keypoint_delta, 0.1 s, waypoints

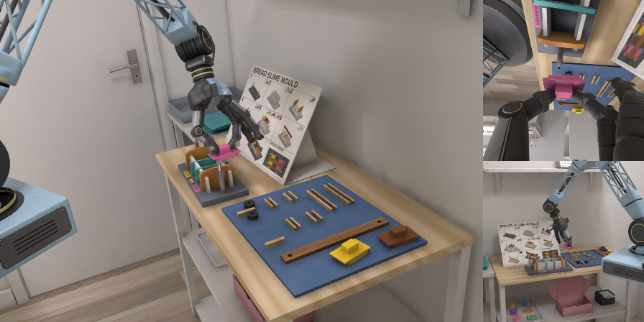R -100 457 1118, 18 90 -40, 91 0 42, 25, tips 0 -25 175, 30 95 176, 0 23 177, -30 95 176. Camera 633, -4 42 91, 99 11 0

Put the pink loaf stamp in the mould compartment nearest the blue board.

R475515555505501507481501491t500524489i500500500m500463481r500500500
